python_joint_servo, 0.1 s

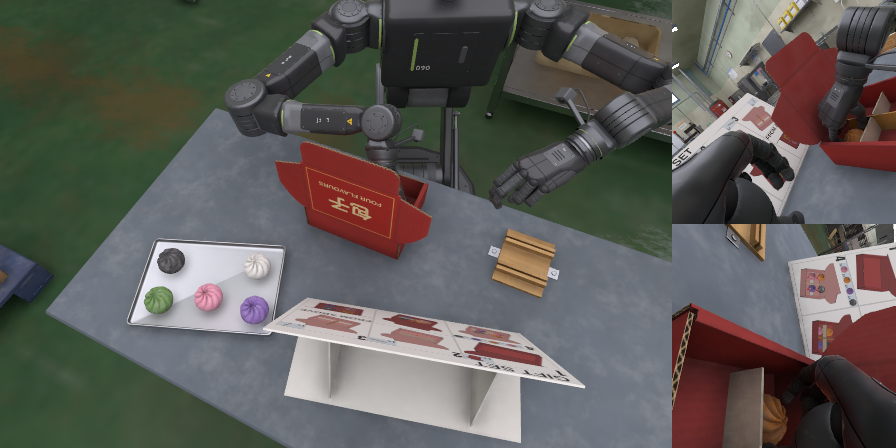R joints 94 43 -76 119 50 -86 33, 535 -157 40, 21 -36 -91, 86 52 -1, 29, tips 15 17 125, 15 77 125, 6 45 62, -10 43 56, -22 42 51. L joints 97 48 -66 101 104 -51 -13, 546 78 162, 19 -37 -91, -40 82 -42, 31, tips 15 -24 124, 23 -69 125, 6 -70 125, -10 -40 66, -22 -39 59. Torso joints 171. Base. Camera 1025 -185 857, -52 -6 -85, -4 100 -5
right.servo_j([1.649, 0.758, -1.334, 2.073, 0.864, -1.505, 0.570])
right.gripper.move(0.029)
right.move_thumb(0.015, 0.017, 0.125)
right.move_index(0.015, 0.077, 0.125)
right.move_middle(0.006, 0.045, 0.062)
right.move_ring(-0.010, 0.043, 0.056)
right.move_little(-0.022, 0.042, 0.051)
left.servo_j([1.694, 0.841, -1.153, 1.767, 1.819, -0.885, -0.228])
left.gripper.move(0.031)
left.move_thumb(0.015, -0.024, 0.124)
left.move_index(0.023, -0.069, 0.125)
left.move_middle(0.006, -0.070, 0.125)
left.move_ring(-0.010, -0.040, 0.066)
left.move_little(-0.022, -0.039, 0.059)
torso.move(0.171)
base.move(0.000, 0.000, 0.000)

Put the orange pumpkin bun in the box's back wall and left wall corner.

right.servo_j([1.718, 0.719, -1.285, 2.050, 0.943, -1.573, 0.551])
right.gripper.move(0.033)
right.move_thumb(0.015, 0.013, 0.125)
right.move_index(0.015, 0.080, 0.125)
right.move_middle(0.006, 0.045, 0.063)
right.move_ring(-0.010, 0.043, 0.057)
right.move_little(-0.022, 0.042, 0.052)
left.move_index(0.023, -0.070, 0.126)
left.move_little(-0.021, -0.039, 0.059)
